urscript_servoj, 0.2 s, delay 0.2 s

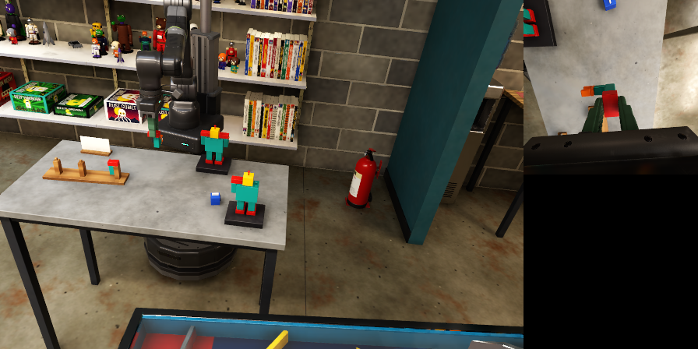R joints -25 34 66 0 80 -81, 583 168 259, 0 0 -100, 96 27 0, 21. Torso joints 490. Base. Camera 1576 818 852, -81 -22 -54, -31 95 8
servoj([-0.4306, 0.5926, 1.1533, -0.0028, 1.3963, -1.4181])
rq_move(205)
set_torso([0.490])
set_base([0.000, 0.000, 0.0000])

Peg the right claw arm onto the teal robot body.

servoj([-0.6054, 0.6644, 0.9646, -0.0009, 1.5096, -1.2271])
rq_move(255)
